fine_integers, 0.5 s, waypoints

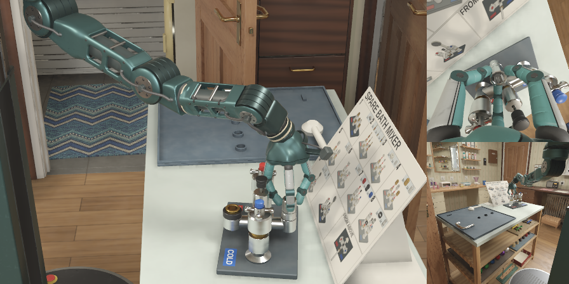R 634 -368 111, 7 -20 -98, -89 -45 3, 29, tips 0 -22 153, 19 11 153, -21 12 153. Base. Camera 468 -1632 956, 0 88 -48, 100 -1 -1
63447,-36798,11122,25598,-15663,2466,2922,0,-2173,15284,1934,1116,15290,-2137,1234,15257,0,0,0

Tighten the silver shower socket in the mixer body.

63401,-36767,10988,18189,-24699,3081,1123,0,-1250,14820,658,373,14621,-786,489,14694,-1,0,-4
